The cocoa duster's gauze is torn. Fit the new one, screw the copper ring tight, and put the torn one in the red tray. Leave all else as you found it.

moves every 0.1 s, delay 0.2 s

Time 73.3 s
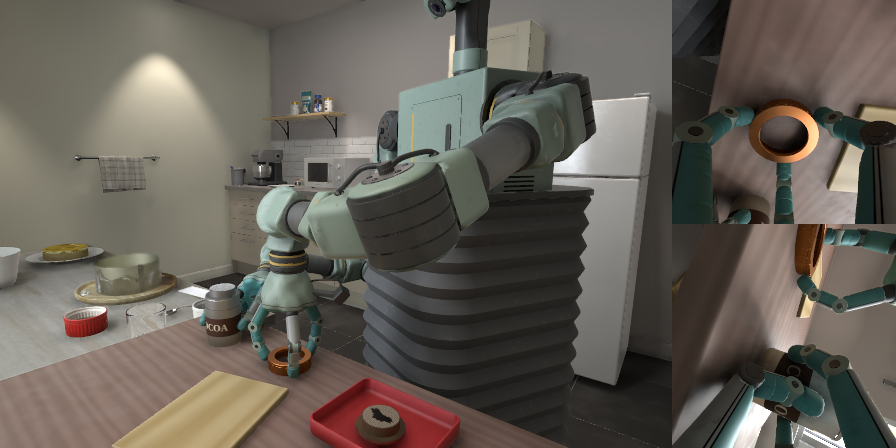C509 R455580432482534408461411475057t500527602i509508648m439535647e524571524 L481582407500600500523500403069t500542646i537478647m463479646e517514348

Lt500480495i475515492m524514493
Lt500468489i462522482m536521483
Lt500466487i460523479m539522479
L501498500t500468488i461522480m538522480
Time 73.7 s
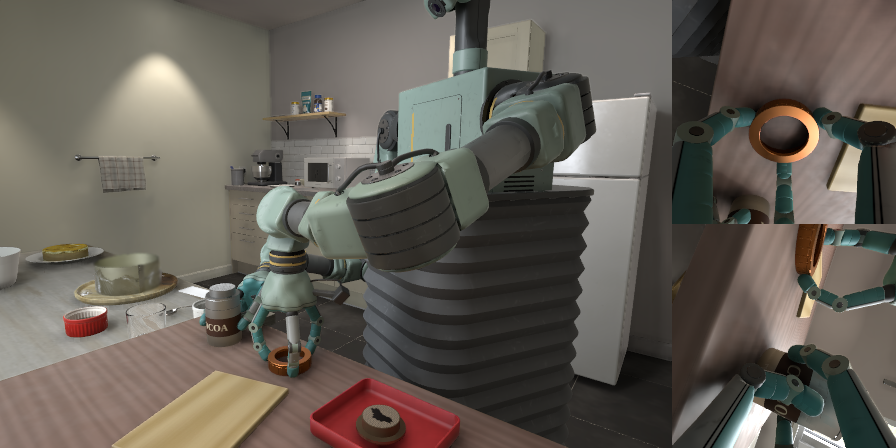C509 R455580432482534408461411475057t500527603i509508648m439535647e524571524 L481582407500600500523500403064t500540646i535480646m465480646e517514348

L501494500t500470488i463522481m537521481
L501488500500499501500t500471489i464521482m536521482
L500477501500497503500t500472490i465521483m535521483
L498467503501494507500
L493456506502491512500
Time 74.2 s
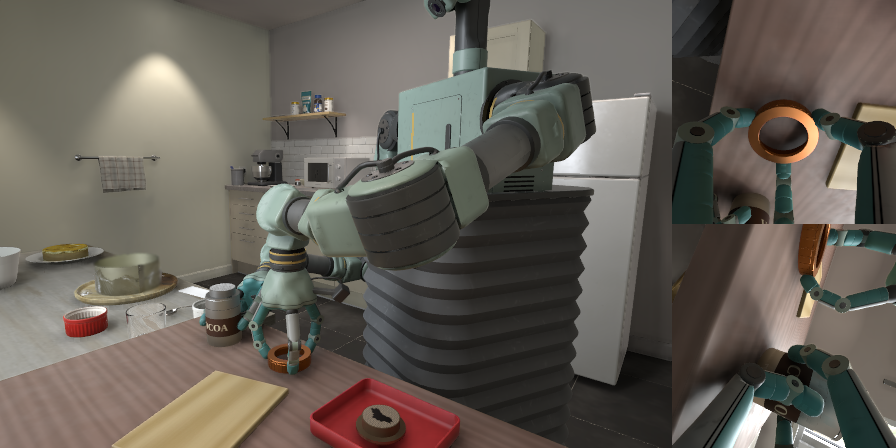C509 R455580432482534408461411475057t500527603i509508648m439535647e524571524 L481579407500600500524500403064t500540646i535479646m465479646e516512347

L488451510503489516500t500474491i463517484m535521484
L479451516504486512500i463515484m534521484
L471456521504484506500
L464463526505482501500i463514484
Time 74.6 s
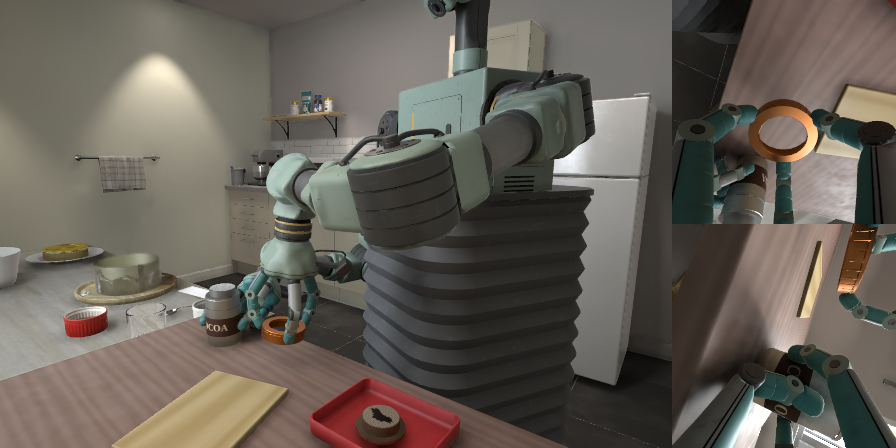C509 R455580432482534408461411475057t500527603i509508648m439535647e524571524 L477564410484599502534507406064t500539646i536483646m465479646e515506346

L460471530505481498500
L456481532503480493500
L455490532501480487500
L459499530499481486500
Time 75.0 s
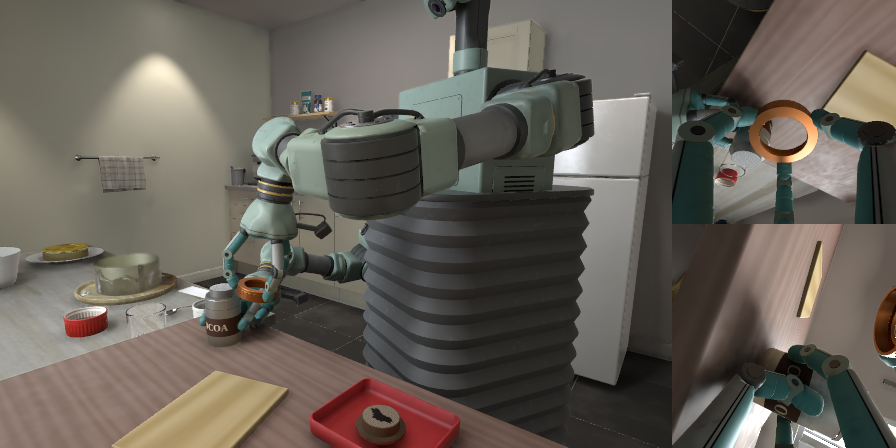C509 R455580432482534408461411475057t500527603i509508648m439535647e524571524 L461551421484599503557512419064t500539646i535481646m464480646e505501358

L466505525499483488500
L477507517499487493500i464514485m536520484
L485505510499491497500
L494502504
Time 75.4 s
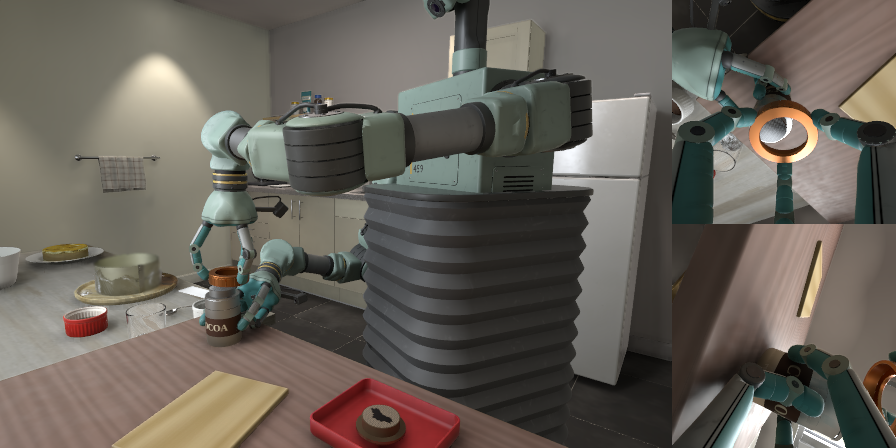C509 R455580432482534408461411475057t500527602i509508648m439535647e524571524 L449552430499600501573501432064t500539646i535481646m463480646e496498378

hold
hold
L501499499500500501500
hold
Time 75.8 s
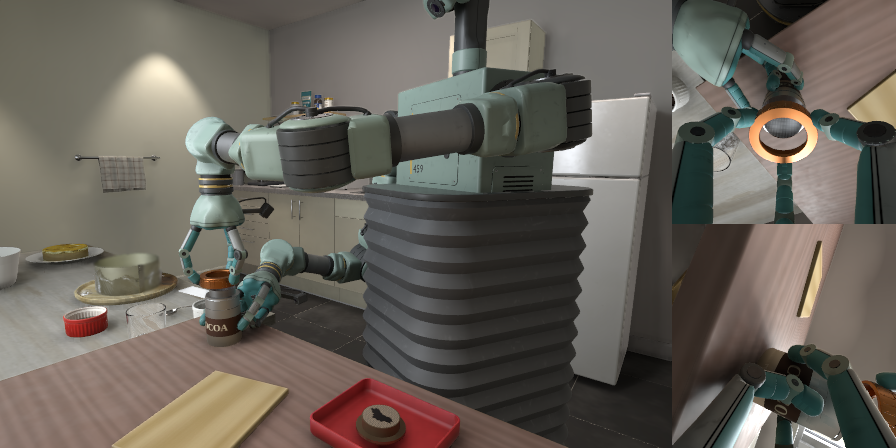C509 R455580432482534408461411475057t500527603i509508648m439535647e524571524 L447553432501600500577499436064t500538645i534480646m463480646e495498381

L502499500
L503504500
L505510500t500475492i464514485m537519483
L504514500
L503513500
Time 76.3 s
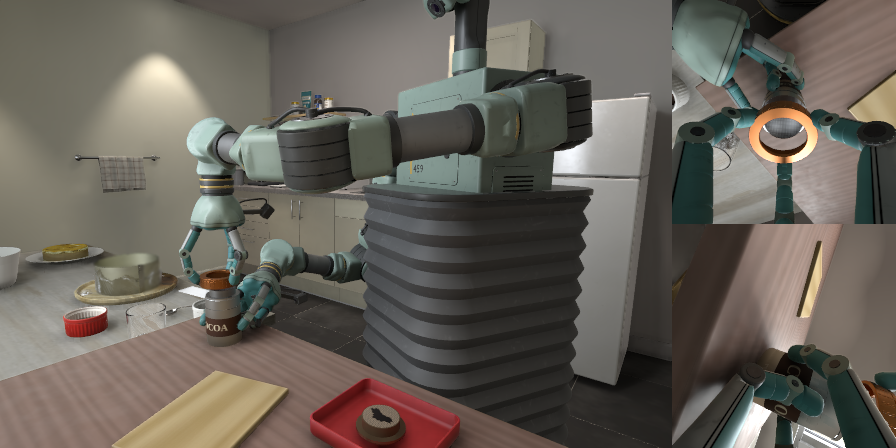C509 R455580432482534408461411475057t500526603i509508648m439535647e524571524 L447554432500600500577500436064t500538645i534480646m463480646e495499381

L502510499
L502508499
L502506499
hold
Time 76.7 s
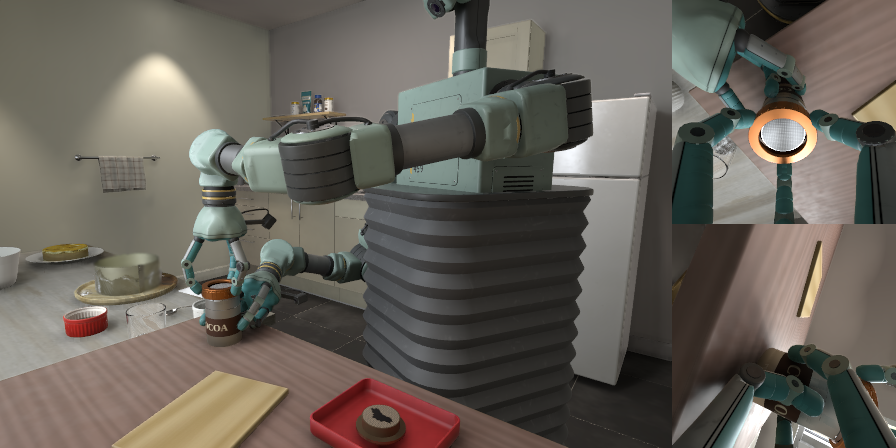C509 R455580432482534408461411475057t500527603i509508648m439535647e524571524 L447559432500600500577500436064t500538645i534479646m463479646e495502381

hold
Li464516485m539519483
hold
hold
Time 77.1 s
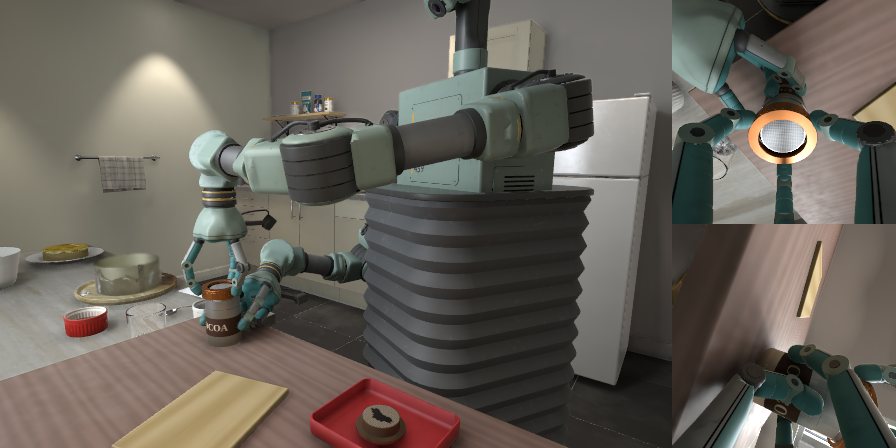C509 R455580432482534408461411475057t500527603i509508648m439535647e524571524 L447559432500600500577500436064t500537645i533479646m462478646e495502381

L501502499
L501498499
L501491499
L502485499
L502482500
L502485500t500478493
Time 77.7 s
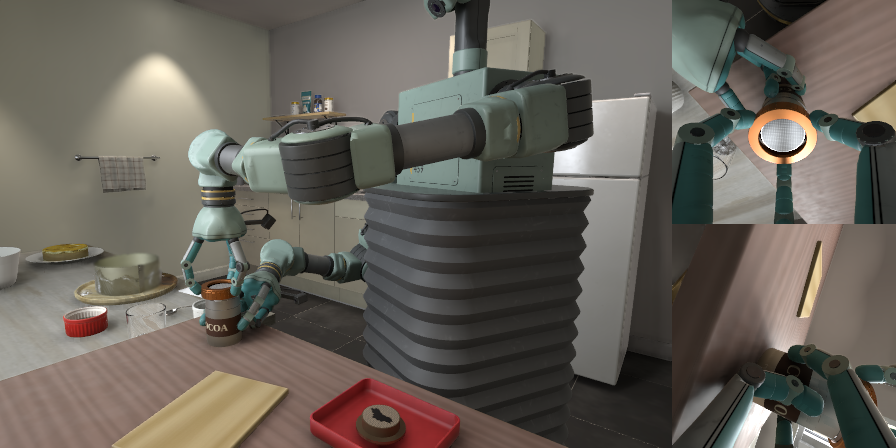C509 R455580432482534408461411475057t500527603i509508648m439535647e524571524 L447558432500600500577500436064t500537645i533479646m462478646e495501381

L502491500
hold
Lm539518482
L501498499
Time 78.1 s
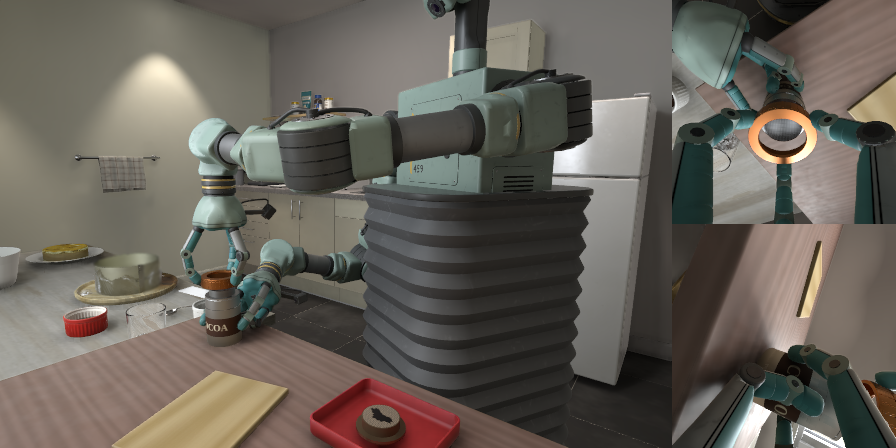C509 R455580432482534408461411475057t500527603i509508648m439535647e524571524 L447553432500600500577500436064t500537645i533479646m462478646e495498380

hold
hold
hold
hold
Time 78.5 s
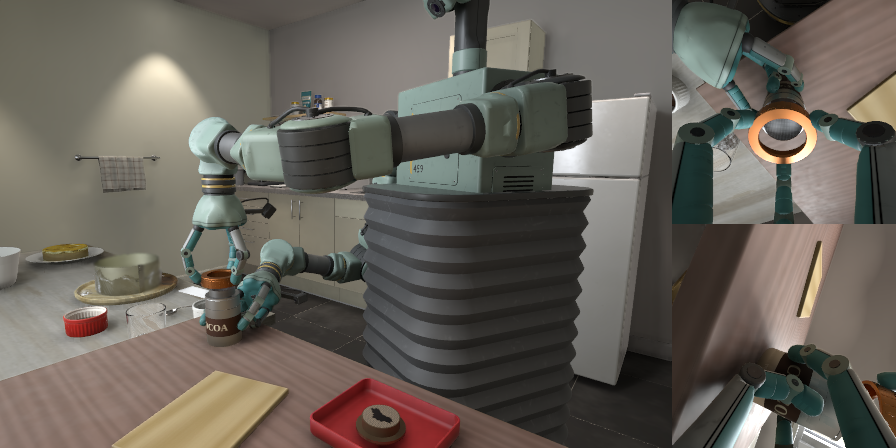C509 R455580432482534408461411475057t500527602i509508648m439535647e524571524 L447553432500600500577500436064t500537645i534479646m463478646e495498380

L502498499
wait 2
L501499499
hold
Lt499479493i464515485m540518482
L502502499
L503509499
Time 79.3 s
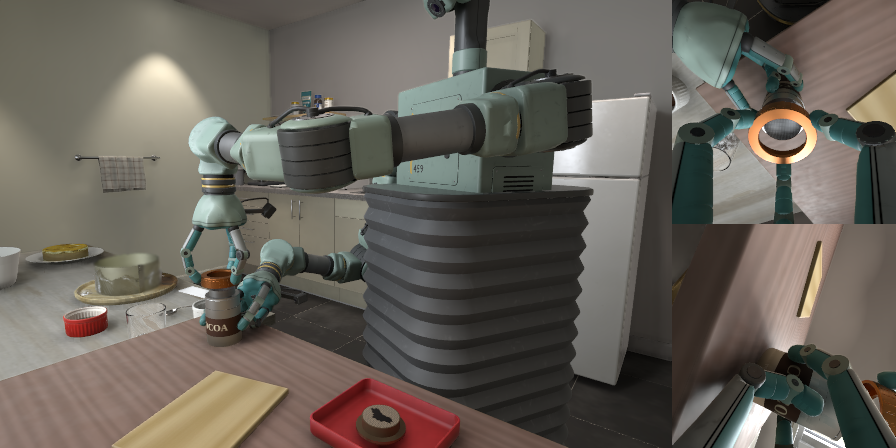C509 R455580432482534408461411475057t500527603i509508648m439535647e524571524 L447553432500600500577500436064t500537645i534479646m463478646e495498380

L503513499
L502514500
L502511500
L502510500
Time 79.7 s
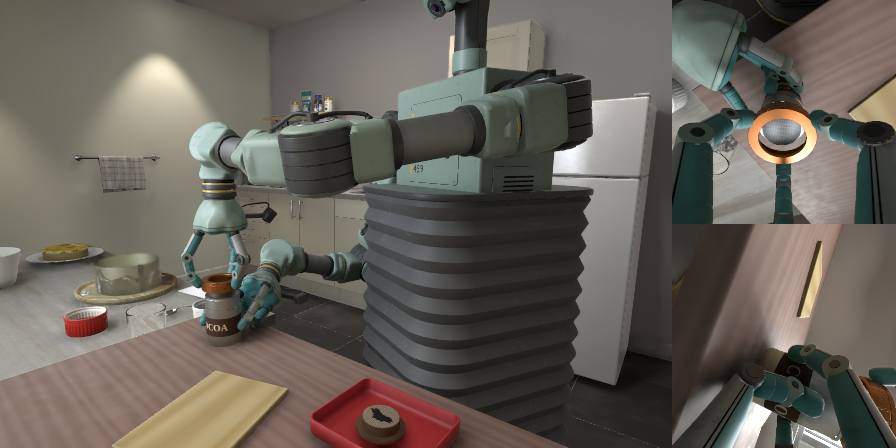C509 R455580432482534408461411475057t500527603i509508648m439535647e524571524 L448557432500600500577500436064t500537645i534479646m463478646e495501380

L502507499
hold
hold
L501500499500512500500
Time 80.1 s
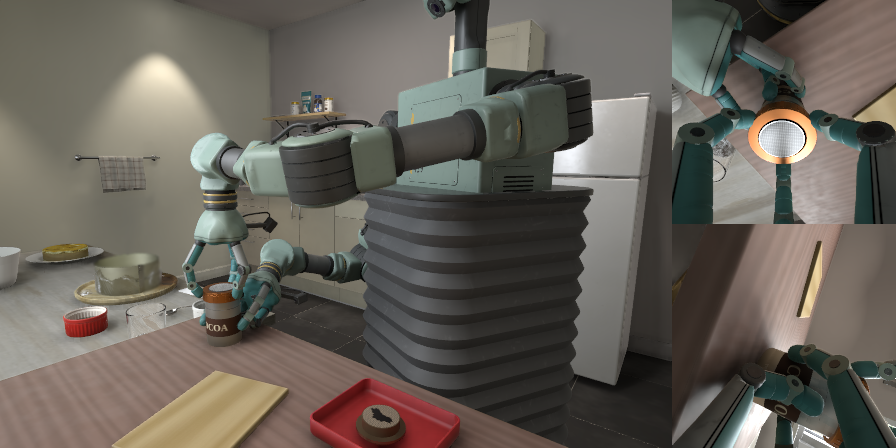C509 R455580432482534408461411475057t500527603i509508648m439535647e524571524 L448560432500600500577500436064t500537645i534479646m463478646e496503380

L501500499500526500500t499480494m540517482
L501500499500543500500
L502501500500554500500
L502501500500561500500
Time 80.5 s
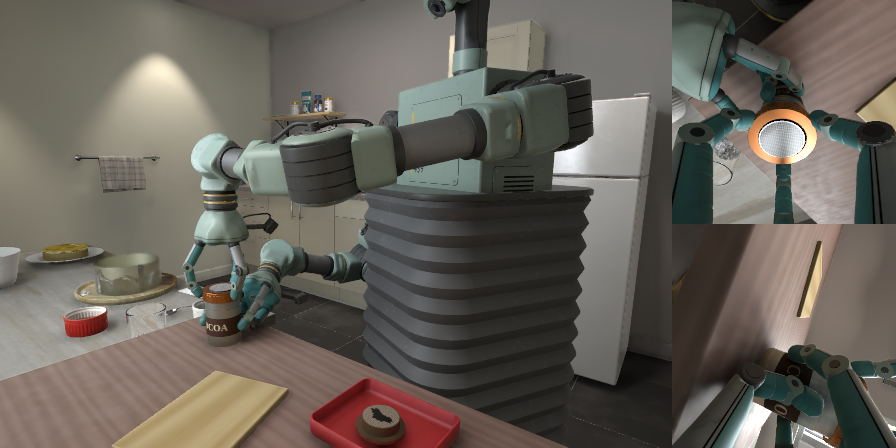C509 R455580432482534408461411475057t500526603i509508648m439535647e524571524 L448560432499600500564500423064t500537645i534479646m463478646e496501380

L502501500500563500500
L502500500499563499500t499480494i464514486
L502500500499563500500
L503500501500563500500
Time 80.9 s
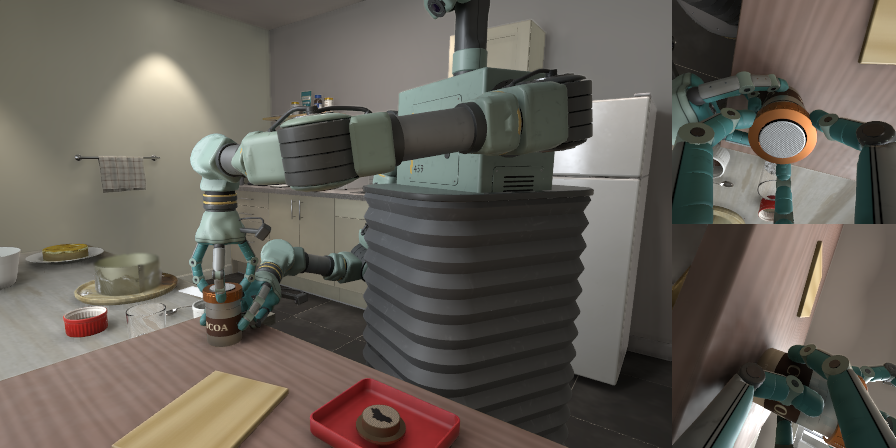C509 R455580432482534408461411475057t500527602i509508648m439535647e524571524 L447560431499600500495500400064t500538645i534479646m463478646e495496379

L503501501500563500500
Rt500503500 L503501501500563500500
Rt500504498 L503501501499563500500
Rt500505496 L504501501500563500500
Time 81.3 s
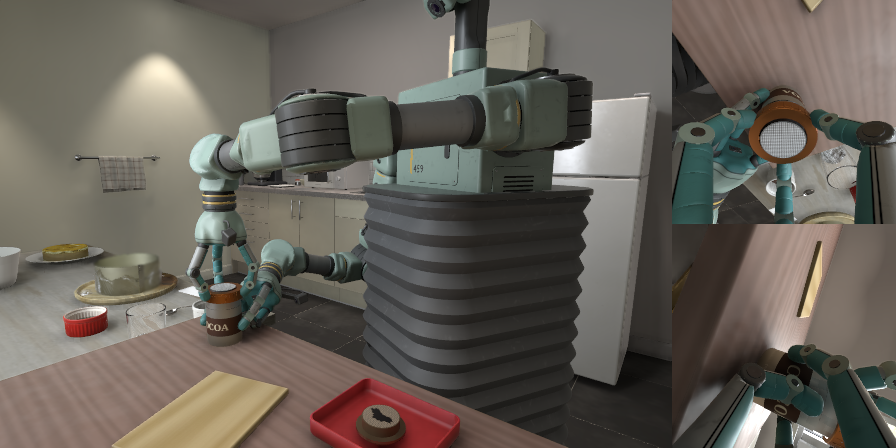C509 R455580432482534408461411475057t500527602i509508648m439535647e525571524 L447560431500600500420500439064t500538646i533479646m463479646e494491380

L504501501500563500500
Rt500501501 L504501500500563500500t499480494i465513486m540516482
Rt500497506m509494501 L503501500499563500500e498495505
L503501500499563500500
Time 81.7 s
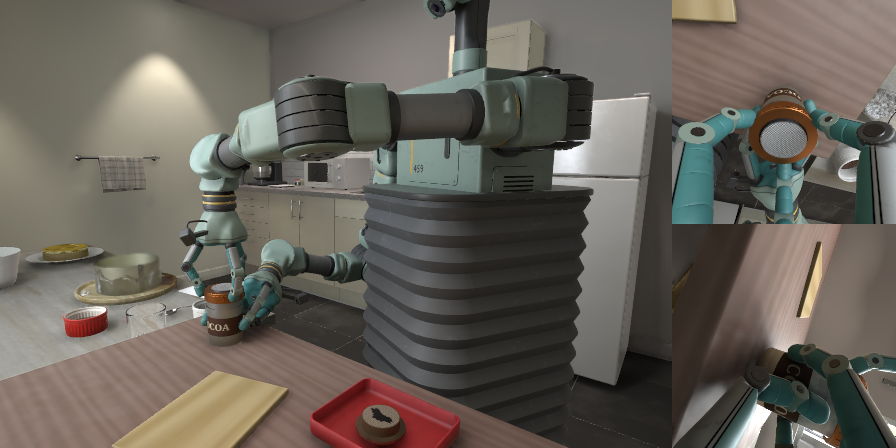C509 R455580432482534408461411475059t500531598i510507648m440535647e524571524 L447560431500600500400499503064t500538646i534479646m463479646e494487380

L503501500500563500500
Rt500496506 L503501500500563500500
Rt500495507 L504501499500563500500
Rt500494508m508495501 L503501499500563500500
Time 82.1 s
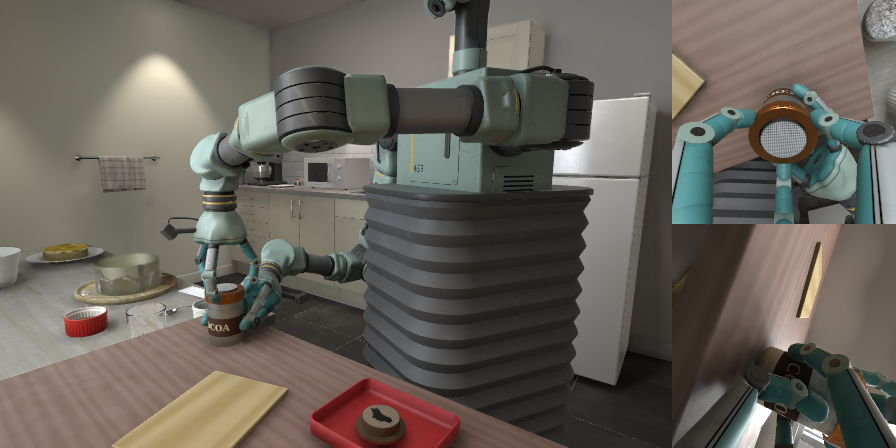C509 R455580432482534408461411475058t500529600i511507649m441534647e524571524 L447561432500600500438500578064t500538646i534479646m463479646e493484381

Rt500495509 L503501499500563500500
Rt500497510 L503501499500563500500
Rt500500509i489500496 L503501499499563500500
L502501499499563500500t499481494i464512486
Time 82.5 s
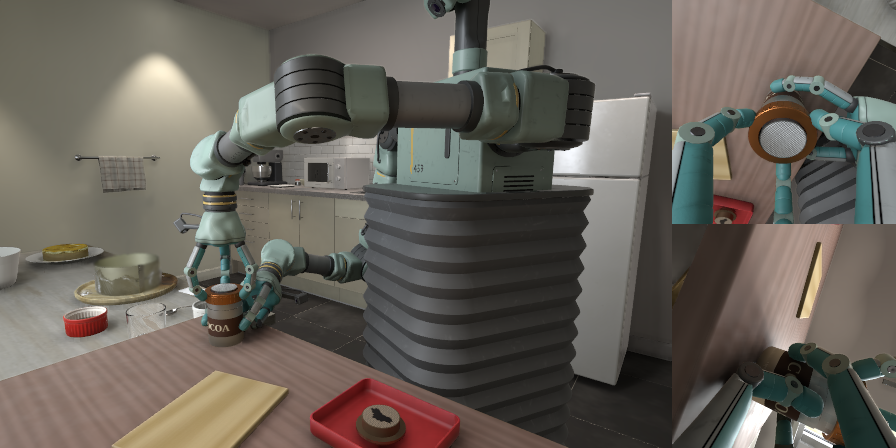C509 R455580432482534408461411475055t500525603i511508649m441534647e524571524 L447561432500600500501500600064t500538646i534479646m464478646e493481382

L503501499500563500500
L503501500500563500500t499482495i464511487
Rt500502495 L503501500500563500500
Rt500503491 L503501500500563500500
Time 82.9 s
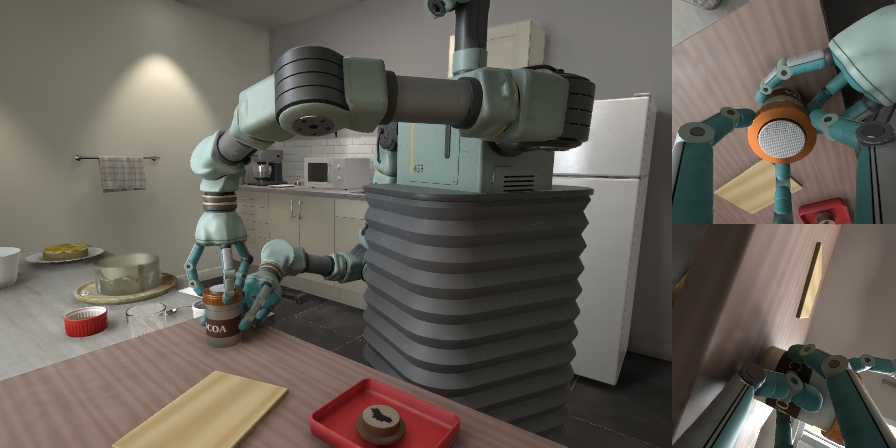C509 R455580432482534408461411475057t500527606i509508649m439534646e524571524 L447561431499600500571500570064t500537646i534479646m464477646e493479383

Rt500504488 L502501500500561499500t499483495m539516483
Rt500502496 L502501500500552499500
Rt500499503 L502501501500540500500
Rt500498506 L502500501500524500500
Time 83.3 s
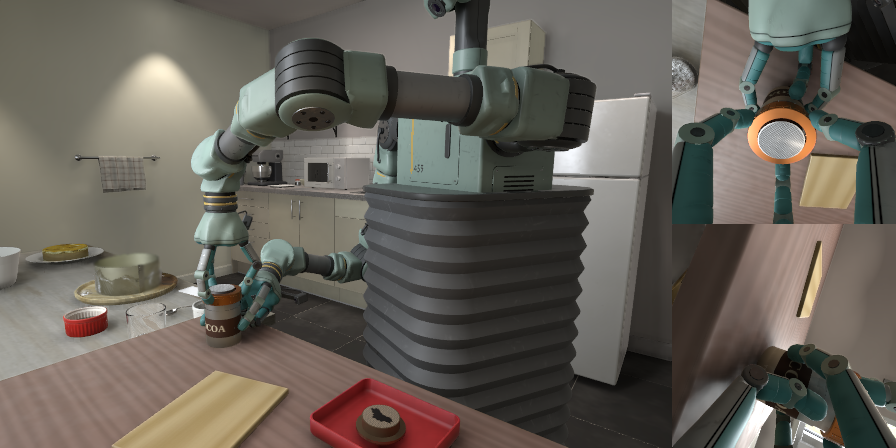C509 R455580432482534408461411475059t500530597i510508649m439534646e524571524 L448561431500600500600500502064t500537646i534478646m464477646e493477384

Lt499483495i465511487m539516483
Lt499484495
Lt499484495
Lt499484495
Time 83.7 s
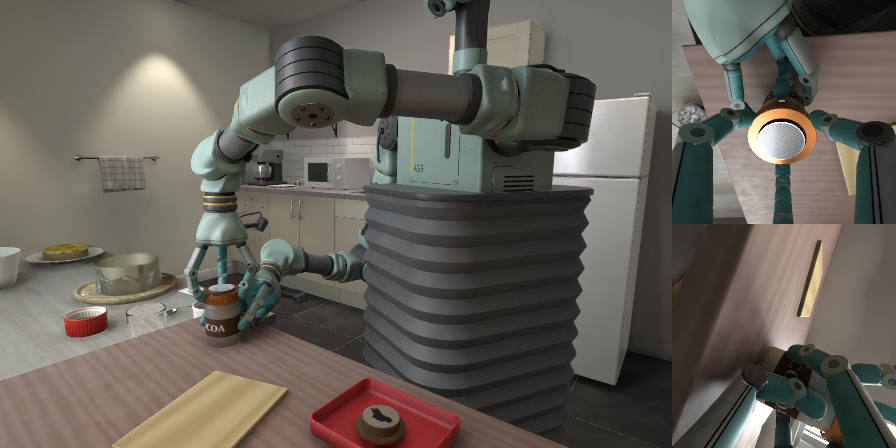C509 R455580432482534408461411475058t500529602i509508648m439534646e524571524 L448561431500600500597500475065t500537646i534478646m463477646e493476384

L501499499500500500500t499483496
Lt499483495
Lt499483495
Lt499483495
Lt499483495
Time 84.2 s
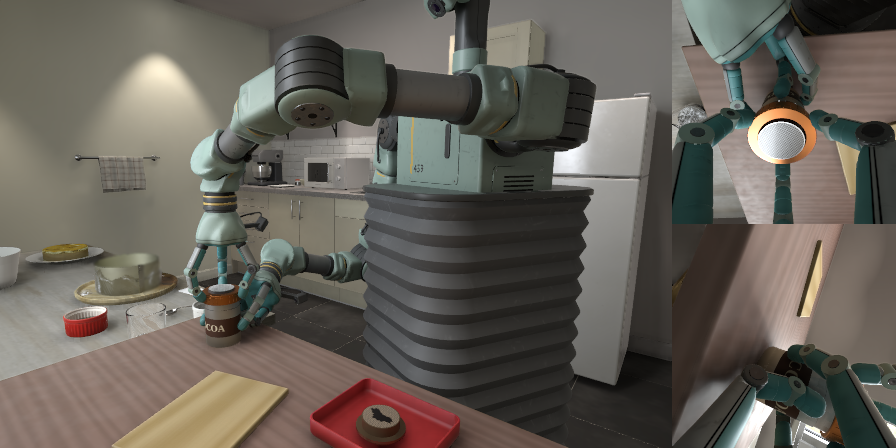C509 R455580432482534408461412475058t500529602i509508648m439534646e524571524 L447561431500600500597500475065t500537646i534478646m463477646e493476384

Lt499483495
Lt499483495
Lt499483495
Lt499484496i467513488m537517484
L502499500t499492498i484506496m519508495
L502500501500501500500t500501500i500500501m500500501
Lt500501500i501499500m499499500
Lt500503500i502498500m499498500
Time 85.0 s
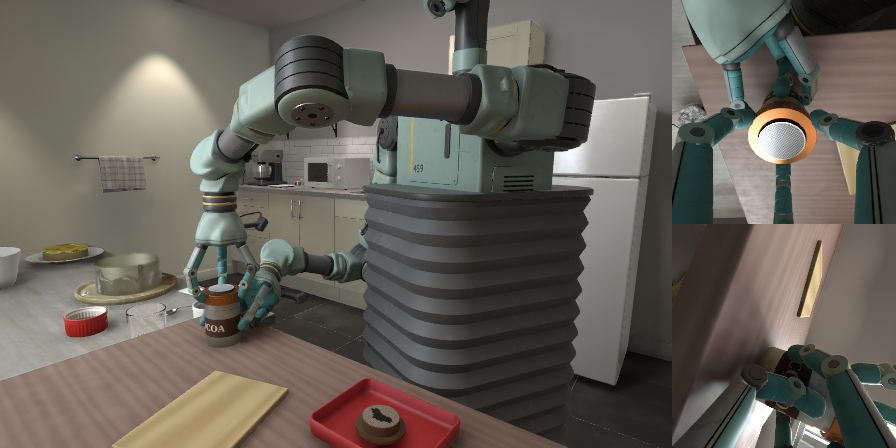C509 R455580432482534408461412475058t500529602i509508648m439534646e524571524 L448561431500600500597500475066t500538646i535478647m462477646e493476384

L502500500t500503500i503498500m499498500
Lt500511500i508496500m494496500
Lt500511500i508497500m492496500
Lm493497500
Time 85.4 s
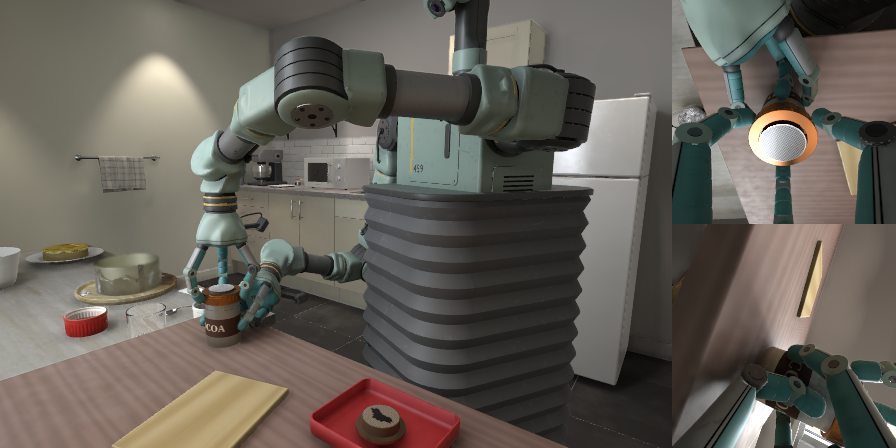C509 R455580432482534408461412475058t500528602i509508648m439534646e524571524 L448561432500600500597500474079t500546646i540475647m457474647e493477384

Lm499501500
Lt500501501
Li501500500
hold
L501498499500492500500
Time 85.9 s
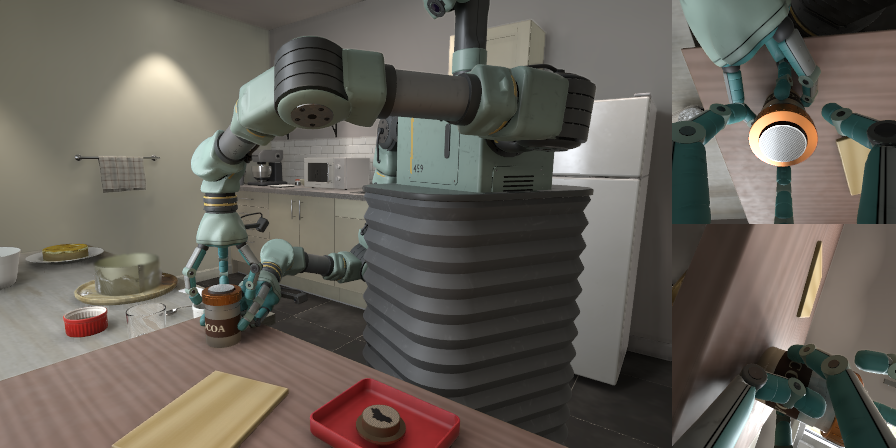C509 R455580432482534408461412475058t500528602i509508648m439534646e524571524 L448561432500600500597500474088t500552647i544474647m455474647e493477384

L501498499500480500500
L502498499500464500500
L502499500500450500500
L502499500500441500500
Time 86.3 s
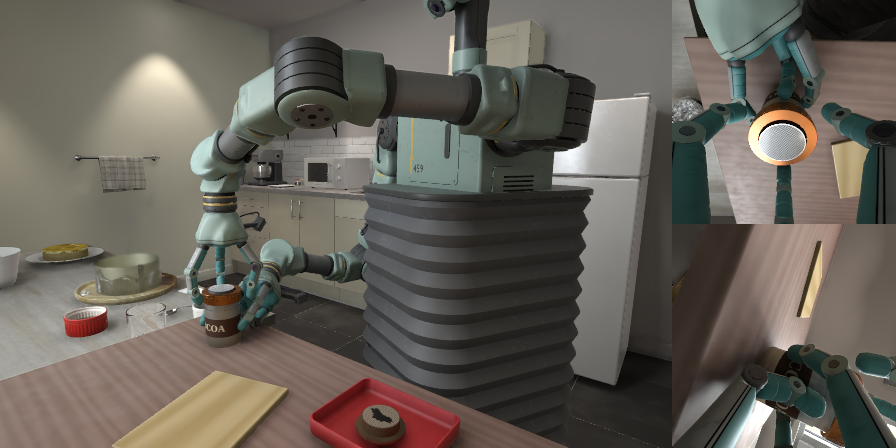C509 R455580432482534408461412475058t500529602i509508648m439534646e524571524 L448561431500600500600500495087t500552647i544474647m455474647e493477384

L501499500501438500500
L502499499501437500500
L502499499500437500500
L502499499500437500500
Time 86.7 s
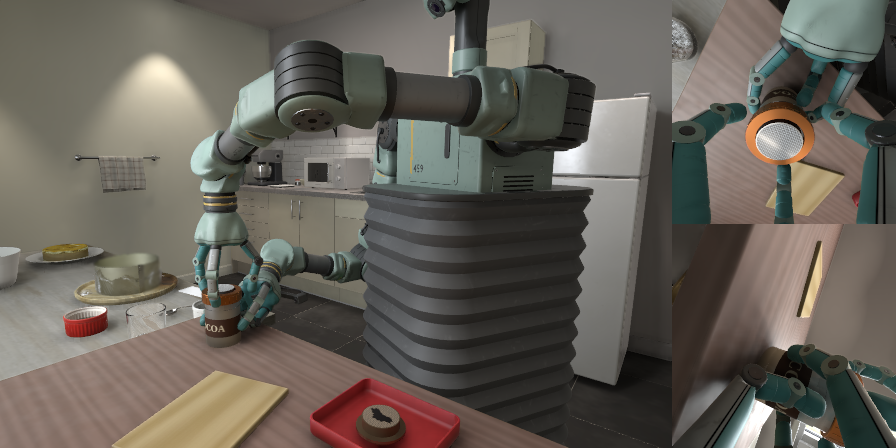C509 R455580432482534408461412475058t500528602i509508648m439534646e524571524 L448561432500600500576500565087t500552647i544474647m455474647e493478383

L501498500500438500500
L501499500500438500500
L501499500500437500500
L502499500500437500500
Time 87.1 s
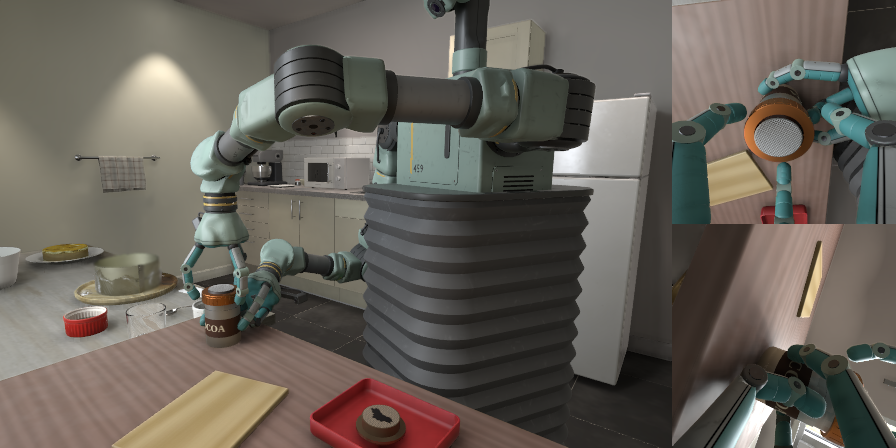C509 R455580432482534408461412475058t500529602i509508648m439534646e524571524 L448561432500600500499500600087t500552647i544474647m455474647e493480382

L502498499500437500500e500511497
L502499499500437500500
L501499499500437500500
L501499499500437500500
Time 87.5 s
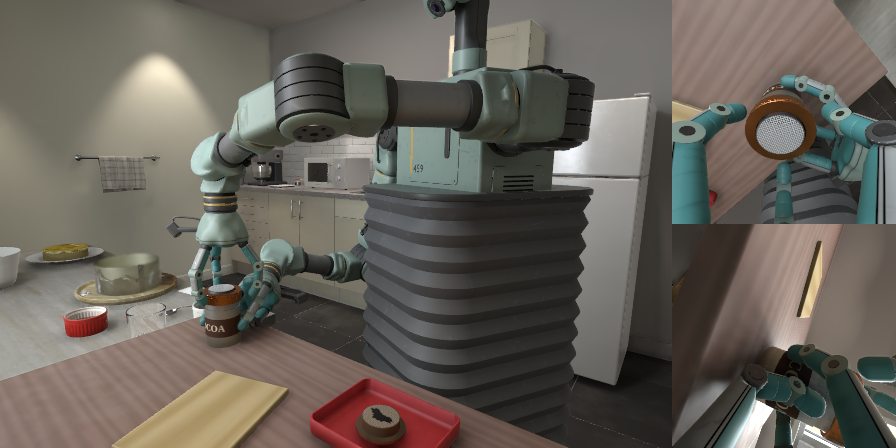C509 R455580432482534408461412474058t500528602i509508648m439534646e524571524 L448561432500600500435500576087t500552647i544474647m455474647e493483381

L501498499500437500500
L501499500500437500500
L502499500500437500500
L501499500500437500500
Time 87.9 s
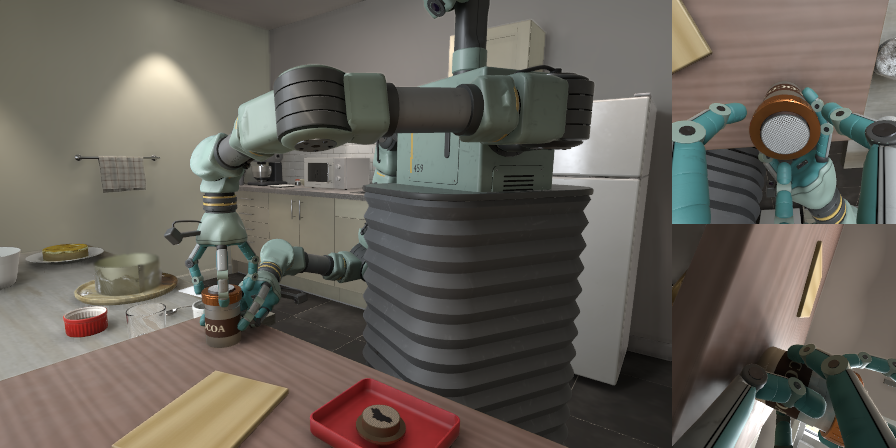C509 R455580432482534408461412475058t500529602i509508648m439534646e524571524 L448561432500600500400500508087t500552647i544474647m455474647e494486381

L502499499500438500500
L501499499500438500500
L502499499500437500500
L501499500500437500500
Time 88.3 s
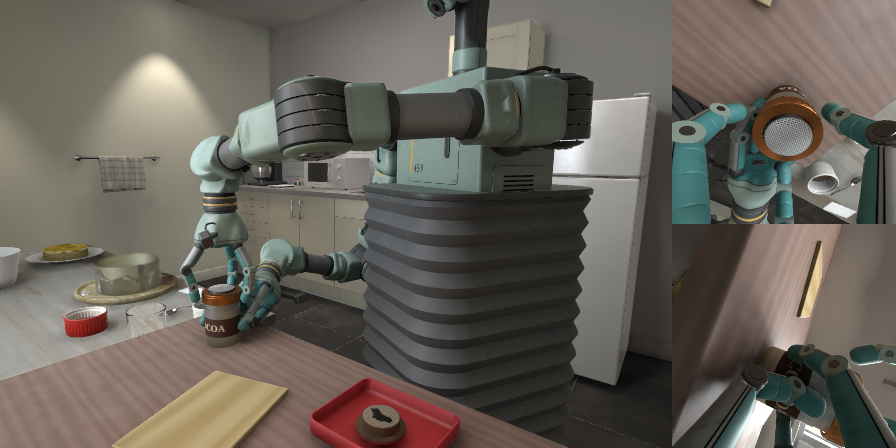C509 R455580432482534408461412475058t500529602i509508648m439534646e524571524 L448561432500600500431500428087t500552647i544474647m455474647e494489380

L502499500500437500500
L501499499500437500500
L502499499500437500500e502517500
L501499499500437500500
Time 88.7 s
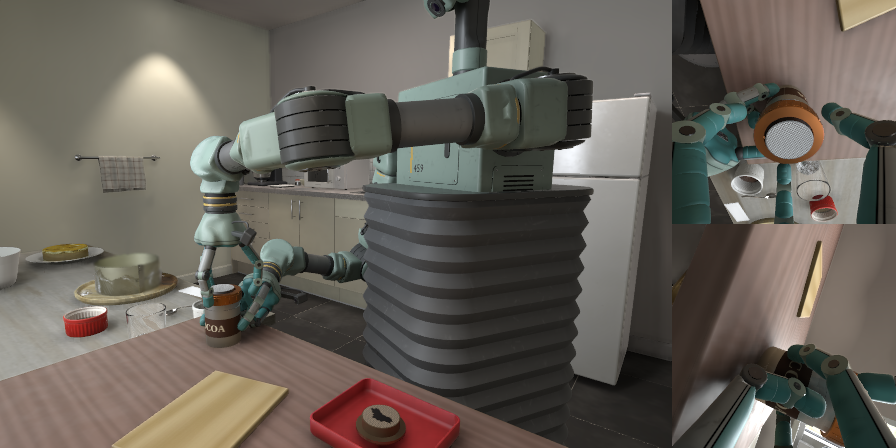C509 R455580432482534408461412475058t500529602i509508648m439534646e524571524 L448561432500600500493500400087t500552647i544474647m455474647e494493380

L501499500500438500500
L501498499500445500500
L502499500500455500500
L502499499500471500500
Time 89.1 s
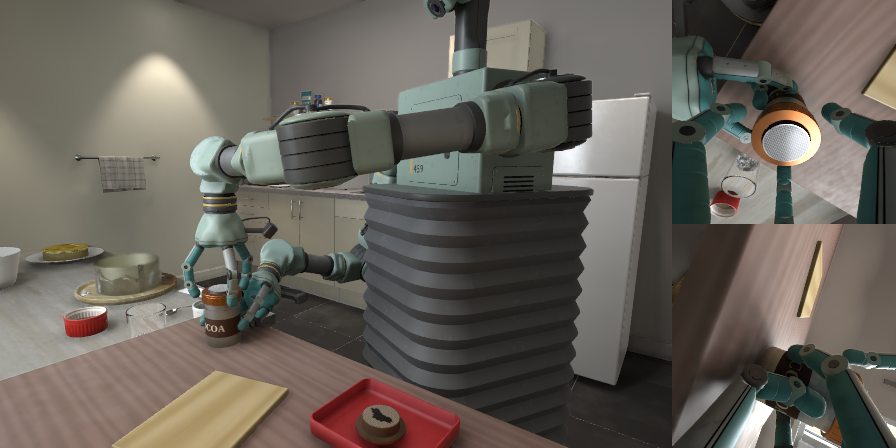C509 R455580432482534408461412475058t500529602i509508648m439534646e524571524 L448561432500600500564500423087t500552647i544474647m455474647e495498380

L502499500500485500500
hold
hold
hold
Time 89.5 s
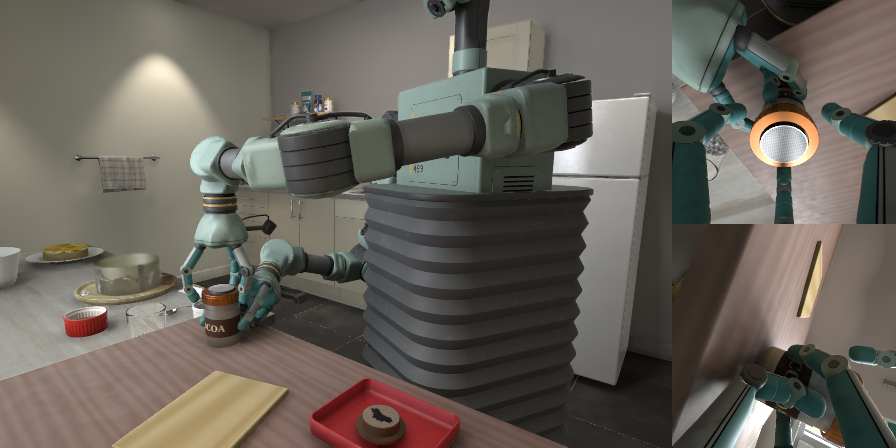C509 R455580432482534408461412475058t500528602i509508648m439534646e524571524 L448561432501600500582499443087t500552647i544474647m455474647e495500380

L501499499i499501500
L499498498t500491500i492505500m508505500
L498498496500503501500t500488500i490506500m511506500
L498498497500513501500t500488500i490506500m510506500
L500499498500526500500t500497499i496502499m504502499
L501499499500542500500t500487496i483510495m517509495
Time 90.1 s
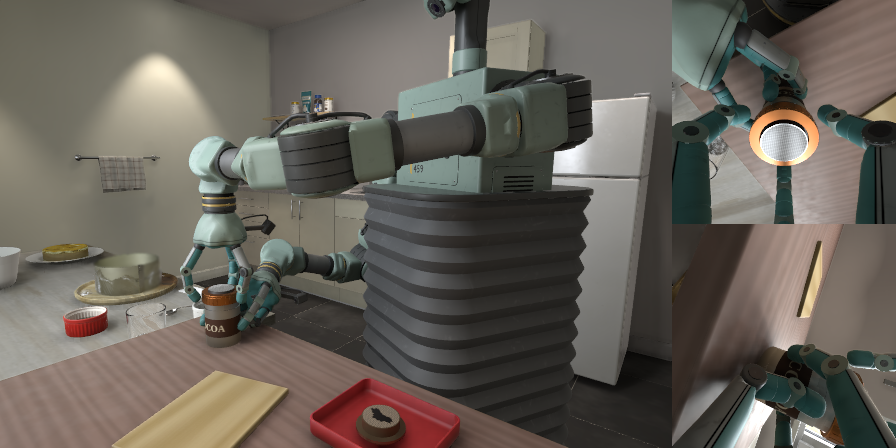C509 R455580432482534408461412475058t500529602i509508648m439534646e524571524 L447561431500600500581500441071t500543647i537478647m462478647e495499380

L501499500500554500500t500475491i468519486m532517487
L501499500500561501500t500467487i460524479m540522480
L502498500500563501500m539521481
L502498500500563501500t500469488i462524480m539520481
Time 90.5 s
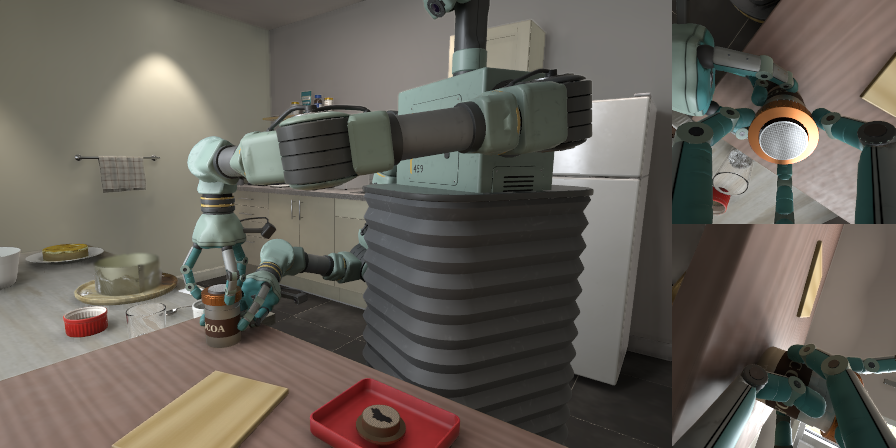C509 R455580432482534408461412475058t500529602i509508648m439534646e524571524 L447562431500600500539500408065t500540646i535479646m464480646e495496380

L502498499499563500500t500470489m538519482
L501498500499563500500i463524481
L501499500499563500500
L502498500500563501500
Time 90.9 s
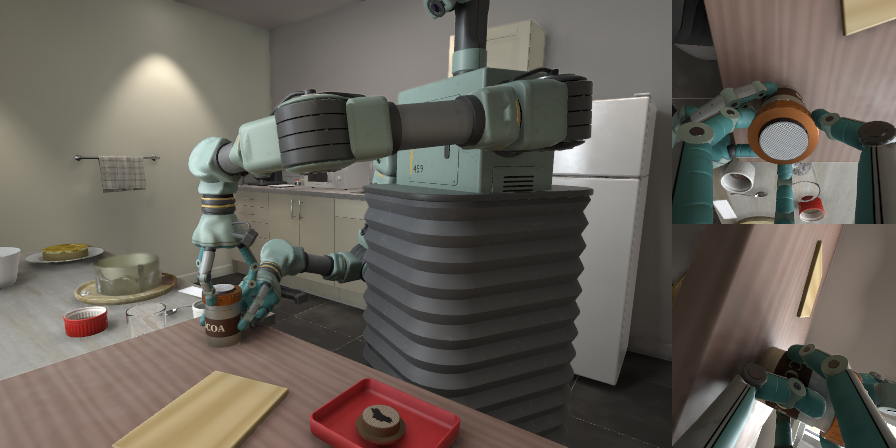C509 R455580432482534408461412475058t500528602i509508649m439534646e524571524 L447562431500600499453499412064t500539646i535479646m464480646e494491380

L502498499500563501500t500471490i464523482m537519483
L502499499500563501500
L501499499500563501500
L501499500500563501500
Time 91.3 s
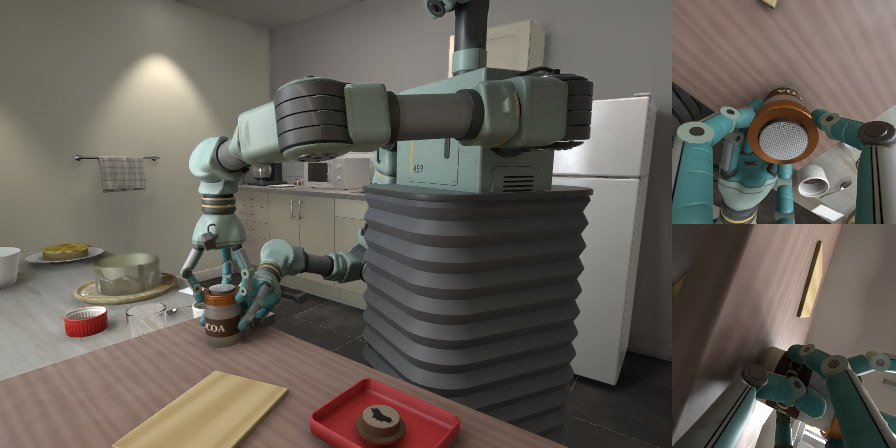C509 R455580432482534408461411475058t500529602i510508649m439534646e524571524 L447562431499600500408499461064t500539646i535479646m465480646e494487380

L502499500500563501500
L502499499499563501500t500472490m537518483
L502499499499563501500
L501499499499563501500
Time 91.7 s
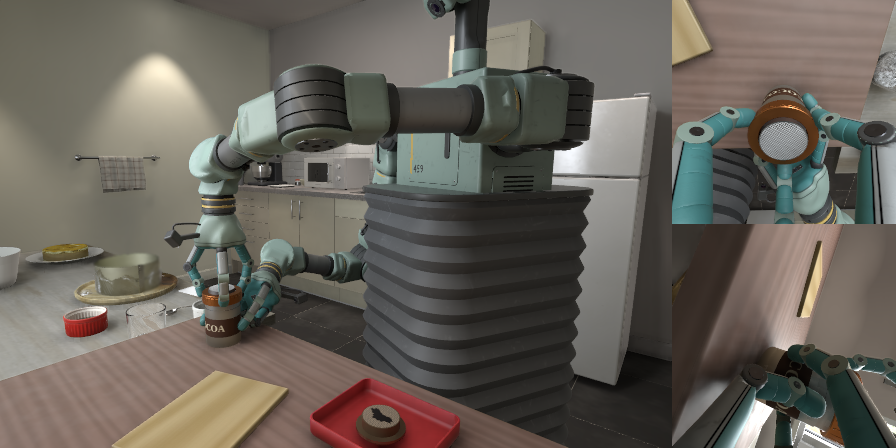C509 R455580432482534408461412475058t500528602i510508649m439534646e524571524 L447562431499600501412499547064t500539646i535479646m465480646e494484381

L501499499500563501500
L501499499500563500500e500500501
L501499499500563500500
L501499499500563500500
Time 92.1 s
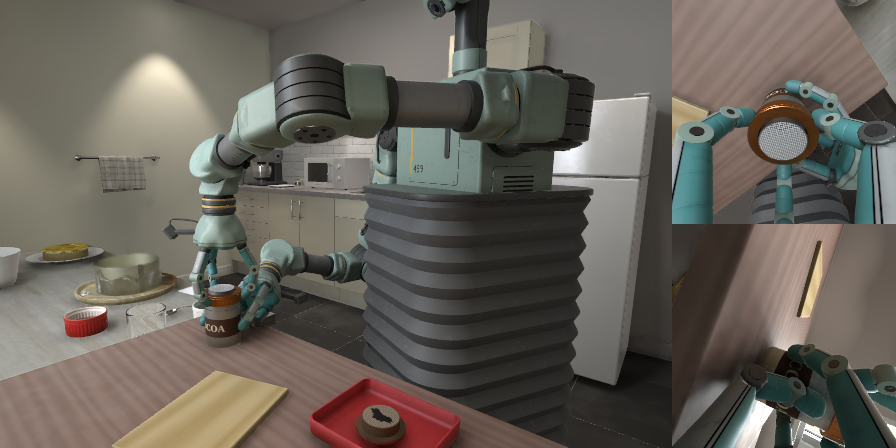C509 R455580432482534408461412475058t500529602i510508649m439534646e524571524 L447562431499600501471499596064t500539646i535480646m465480646e493481381

L501499499500563501500
L501499500500563501500
L502499500500563501500
L501499500500563501500
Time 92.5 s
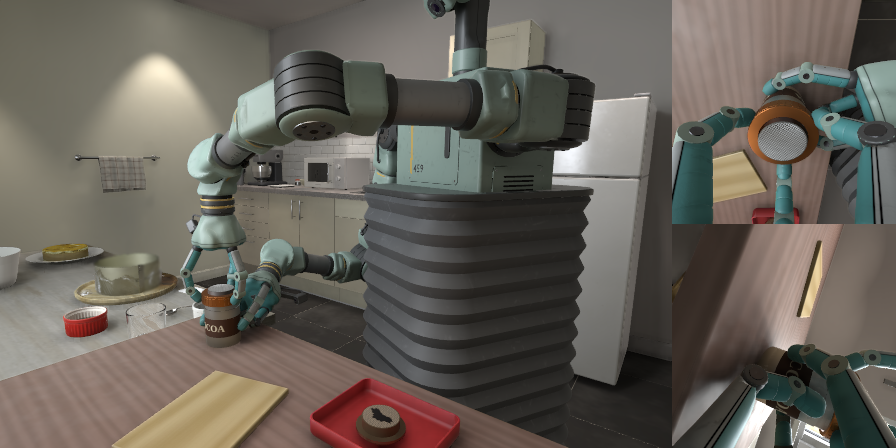C509 R455580432482534408461412475058t500528602i510508649m439534646e524571524 L447562431500600501538499592064t500539646i535480646m465480646e493480382

L501499499500563500500
L501498499500563500500
L501498499500561501500
L501498500500552501500
